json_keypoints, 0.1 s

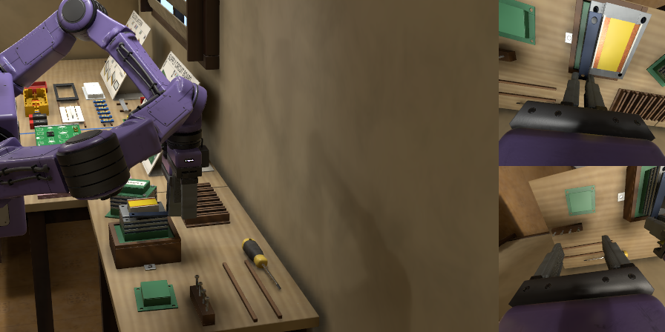R 429 -204 975, 0 0 -100, 2 100 0, 72. L 445 -21 887, -8 0 -100, 2 100 0, 15. Base. Camera 120 -1618 1591, 28 90 -35, 96 -29 2
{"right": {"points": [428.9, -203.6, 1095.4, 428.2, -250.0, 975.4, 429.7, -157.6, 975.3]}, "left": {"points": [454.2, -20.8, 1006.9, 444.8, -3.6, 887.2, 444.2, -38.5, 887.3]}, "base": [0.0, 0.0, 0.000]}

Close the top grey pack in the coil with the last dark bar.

{"right": {"points": [427.9, -204.0, 1095.6, 427.2, -250.3, 975.7, 428.8, -158.0, 975.6]}, "left": {"points": [453.2, -20.8, 1006.9, 443.9, 1.9, 887.2, 443.2, -44.0, 887.3]}}
